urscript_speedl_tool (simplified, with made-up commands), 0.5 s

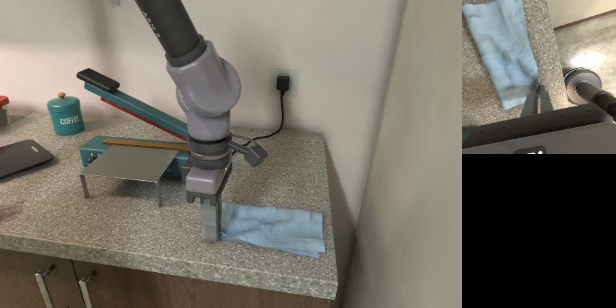R -35 407 479, 0 100 0, -23 0 -97, 8. Camera 1293, 0 46 89, 100 1 0

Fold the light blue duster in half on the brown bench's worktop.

speedl(in_tool([-0.012, -0.008, 0.003, 0.00, 0.00, 0.00]), a=5)
rq_move(212)
